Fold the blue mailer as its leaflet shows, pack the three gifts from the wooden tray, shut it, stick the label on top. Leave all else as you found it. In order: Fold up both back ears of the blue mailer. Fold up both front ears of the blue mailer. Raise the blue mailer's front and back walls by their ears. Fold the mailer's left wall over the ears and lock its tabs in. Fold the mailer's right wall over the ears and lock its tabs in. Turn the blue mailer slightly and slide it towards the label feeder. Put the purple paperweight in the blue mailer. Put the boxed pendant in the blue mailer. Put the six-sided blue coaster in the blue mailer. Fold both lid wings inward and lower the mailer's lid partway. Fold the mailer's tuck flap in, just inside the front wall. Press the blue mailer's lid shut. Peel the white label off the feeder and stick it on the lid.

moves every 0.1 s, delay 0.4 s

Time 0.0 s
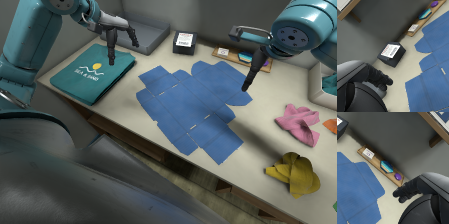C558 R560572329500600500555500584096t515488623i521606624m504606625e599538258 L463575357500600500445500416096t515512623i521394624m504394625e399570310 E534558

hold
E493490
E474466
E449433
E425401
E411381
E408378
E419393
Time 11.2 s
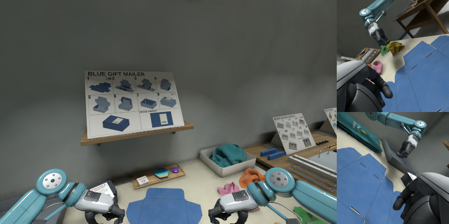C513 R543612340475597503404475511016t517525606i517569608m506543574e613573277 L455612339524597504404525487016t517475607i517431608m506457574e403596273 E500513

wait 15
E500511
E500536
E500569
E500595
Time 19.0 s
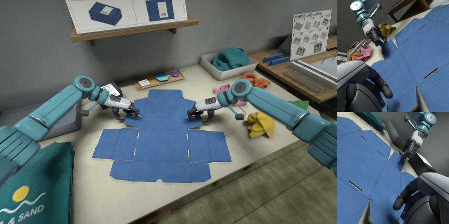C547 R532623355481598503403481515019t517522607i517569608m506543574e596570290 L457623357519598502402519490019t517478606i517431608m506457574e409573289 E500547

R475509501501500511500t500501503 L525508499500501489500t501500504
R476512501501500513500t500497505 L524512499500500487500
R477508501502500514500t500497504 L524508500501500485500t500504504
R481508500503500514500t500497504e486517496 L520507499502500485500t500503502
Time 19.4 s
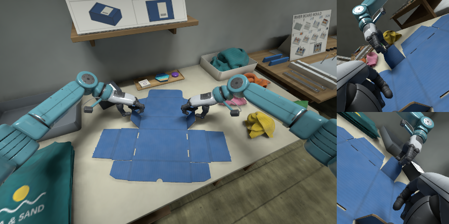C547 R524617355476597504404476515013t517528602i517569608m506543574e594569292 L465617357524597503403524491014t517472602i517431608m506457574e410573290 E500547

R483510500503500514500t500497503 L517511499502500486500t500503502
R485512501502500513500t500497502 L514512500501500487500
R487511500502500512500 L513511499501500488500t500502500
R489509500502500510500 L511509499501500490500t499502500
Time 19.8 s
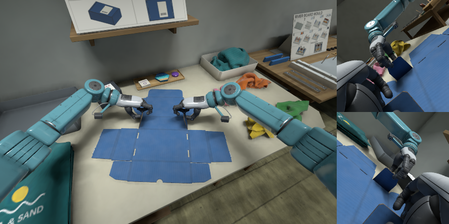C547 R514619355460591506410460514013t517528605i517569608m506544574e588576290 L475619356541591503409541491014t518472606i517431608m506456574e415578288 E500547

R492508500501500508500t500499500 L508508499501500492500
R494506500501500506500t500500499 L505506500500500495500
L503504500t500500499
R500498500499500498500t500500499 L500497501499500502500t500499499
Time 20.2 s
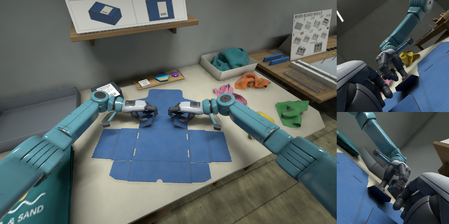C547 R508623355445583508418445512017t517525608i517569608m506544574e581583288 L481623356556583505417556492016t518475608i517431608m506456574e422583288 E500547

R506487500498500493500t500500499 L495487501499500506500
R516474500498500489500t500500499 L484474501499500510500
R525468497498500486500 L475468498499500514500e464483498
R531472489498500485500e541471499 L468472491499500515500
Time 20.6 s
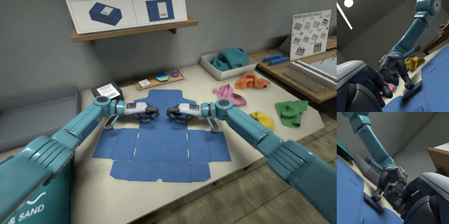C547 R505624356437577510424436511018t517524607i517569608m506544574e577585288 L484624356563577506423563493018t517477607i517431608m506456574e426583289 E500547

R534478479498500486500e544472492 L465478481499500514500
R533486469497500488500e543478485 L465486471499500512500
R529493463498499490500e539484480 L468494465499501511500
R524502459498499491500e535488477 L473502461498501509500
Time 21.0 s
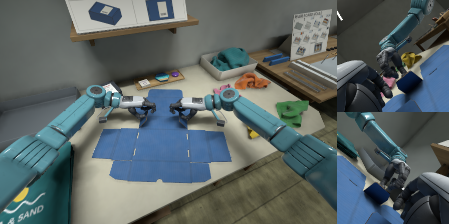C547 R509617355447584508417446513017t517524606i517569608m506544574e588579289 L480617356554584505416554492017t517476606i517431608m506456574e416580287 E500547

R519507457498500492500 L478507458498500508500
R515512454498500493500 L482512456499500507500
R512516454498499494500 L485516455499501506500
R510520455498499494500 L488519456499501506500
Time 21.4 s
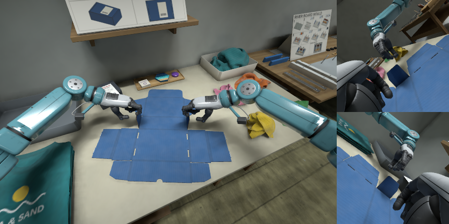C547 R525610344466594506407466514017t517524606i517569608m506544574e606569283 L463610345534594504407535491017t517476606i517431608m506456574e398575279 E500547

R508522456499500494500 L489522457499500506500
R505524458499500495500 L492525458499500505500
R502526461499500496500 L495527461499500504500
R499528470499499497500e504503491 L498527471499500503500
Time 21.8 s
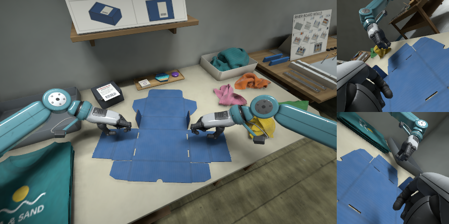C547 R532614325476597504404476515017t517524606i517569608m506544574e618566273 L455614327524597503403524491017t517476606i517431608m506456574e385574265 E500547

R499526481 L500525481
R499518492 L501518491
R499511497 L501511497
R499505500 L500505500
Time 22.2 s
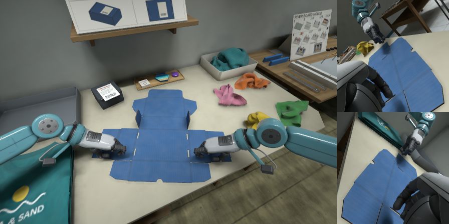C547 R535624307484599503403483515017t517524606i517569608m506544574e623566264 L451624309517599502402517490017t517476606i517431608m506456574e377572253 E500547

hold
Rt501500501 Lt501500501
hold
Rt501500502
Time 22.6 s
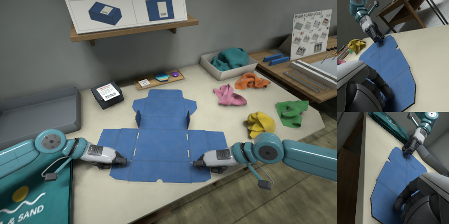C547 R535632302485599503402485514017t517524606i517569608m506544574e623568263 L451632304515599501402515490017t517476606i517431608m506456574e377573250 E500547

R498503500 L502503500
R496503499 L505503498
R494503499t501500502 L507503498
R494503499 L507503498
R495503500 L506502499t501500502
R495502500 L505501499
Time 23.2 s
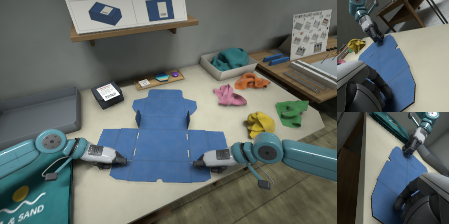C547 R535632302485599503402485514017t517525606i517569608m506544574e623568263 L451632304515599501402515490017t517475606i517431608m506456574e377573250 E500547

R496501500 L505500499
R496499500 L504499499
R496496500500500502500t502503500 L504496499500500498500t502497499
R496492499 L504492499t502496498
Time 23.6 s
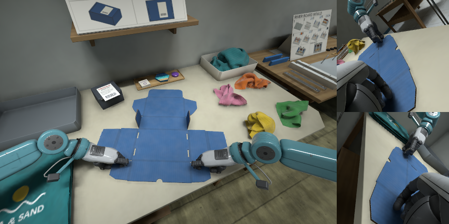C547 R534632302486599503402486514018t516523607i517569608m506544574e623568264 L453632304514599502402514490018t516477607i517431608m506456574e377573251 E500547

R495488500500500503500t501505499 L505488500500500497500
R494486501t501506498 L506486500500500497500t501494497
R492484501501500503500t501508497 L509485500500500497500t501493497
R489483500501500503500t501509496 L511484500500500497500t500492497
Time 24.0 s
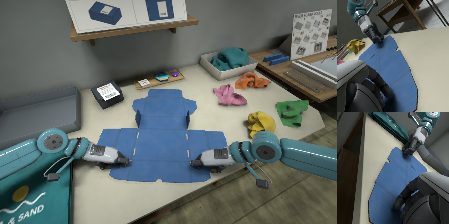C547 R533631302485599502402485514020t517522609i517569608m506544574e623568263 L453631303515599501402515491020t517478609i517431608m506456574e377573250 E500547

R486483500500500504500t500511495 L515483499500500496500t500492497e500497505
R482484501500500504500 L518485499500500496500t500491497
R479488501500500504500t501511496 L521489499500500496500t500491497
R477494501500500504500t501510498 L523494500500500496500
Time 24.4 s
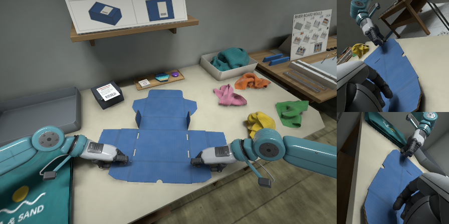C547 R532627302483599502402483514022t517519609i517569608m506544574e623566263 L454626304517598502402517491020t518479608i517431608m506456574e376572250 E500547

R476501502501500506500 L524499500500500493500
R476506502501500510500t501503502 L524505500500500490500t500498502
R476510502501500512500t500497505 L524509500500500488500t500503505
R476506501502500514500t500495504 L524507500501500486500t500505505
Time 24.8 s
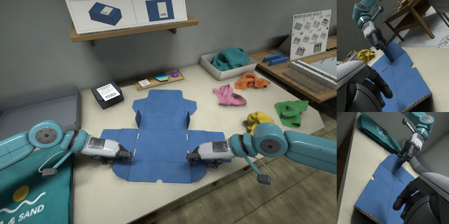C547 R527619302479598503403479514018t517523604i517569608m506544574e622566266 L459619304521598503403521490017t517476604i517431608m506456574e376571253 E500547

R479506500503500514500t499495503 L521506499502500485500t500505504
R482509500502500515500t499495503 L517509500502500486500t500505503
R485512501502500514500t499495503 L515512500501500486500
R487512501502500512500 L514511499501500487500t500503501
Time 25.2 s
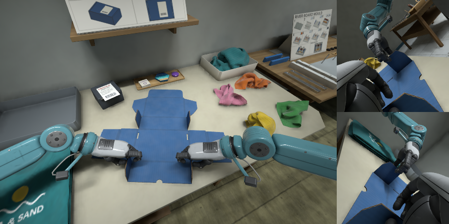C547 R516618302467594504407467514009t518532604i517569608m506544574e618572267 L470618303533594503406533490010t517469603i517431608m506456574e380576253 E500547

R488510500502500511500t500497501 L512510499501500489500
R490508500502500509500t500498500 L510508500501500491500
R493507500502500507500t500499499 L507507500501500493500
R496505500501500504500 L505506499
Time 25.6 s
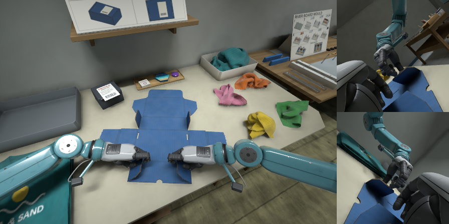C547 R508621302450587507414450513014t517527607i517569608m506544574e615580265 L478621303550587505414550492016t517474607i517431608m506456574e385585250 E500547

R499502500500500500500t500500499 L501501499500500500500t500500499
R502493500499500496500e508484513 L497491500499500504500
R511480501499500492500t501500499 L487478502499500509500t501500499
R523468501498500488500 L475467502499500514500
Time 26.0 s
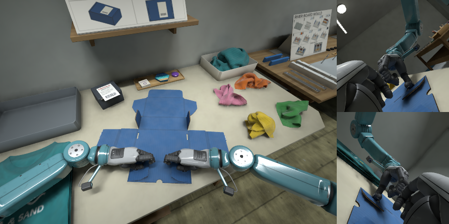C547 R504624303438578509423437511018t517523608i517569608m506544574e610589259 L483624303563577506423563493018t517476608i517431608m506456574e390592247 E500547

R526469501498499485500 L472468506498501517500t500499500
R521476501499499483500t500501500 L478475512498502519500
R514483500501498482500 L486482517498504519500e500478531
R509486500502497482500 L490486520498504520500
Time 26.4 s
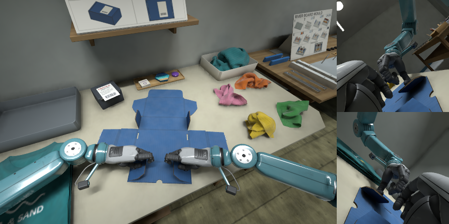C547 R506620302443582508419442512018t517524606i517569608m506544574e614582263 L481620303558581506419558492017t517476607i517431608m506456574e386587248 E500547

R507488500503497482500 L493488522498505520500
R506489500504497482500 L496489524498505519500
R505491499504497483500 L496490532497505517500
R504492499504497485500 L496489542496505514500
